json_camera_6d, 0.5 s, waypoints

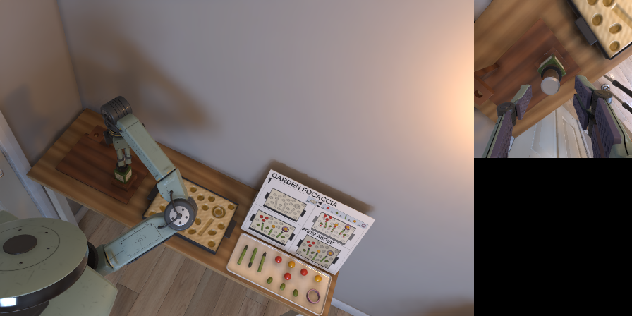R -408 -17 1303, -20 51 84, 43 81 -39, 58. Base. Camera 1397, 20 -51 -84
{"arm": {"position": [-0.408, -0.017, 1.303], "rotation": [0.878, -0.284, 0.385, 0.434, 0.813, -0.389], "gripper": 0.058}, "base": [0.000, 0.000, 0.000]}

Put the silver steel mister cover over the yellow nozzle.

{"arm": {"position": [-0.359, 0.011, 1.259], "rotation": [0.878, -0.284, 0.386, 0.434, 0.812, -0.391], "gripper": 0.060}, "base": [0.000, 0.000, 0.000]}
